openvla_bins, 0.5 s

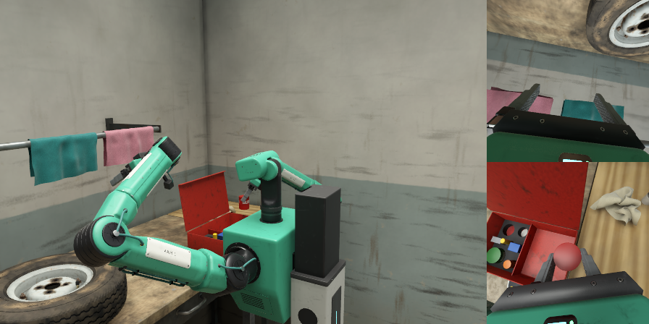R 6 172 1832, -53 82 22, 14 -18 97, 49. L -387 56 1282, -72 42 54, -53 16 -83, 110. Base. Camera 656, -2 -98 -17

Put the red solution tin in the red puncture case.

81 142 53 128 93 122 109 128 128 128 128 128 128 255 128 128 128
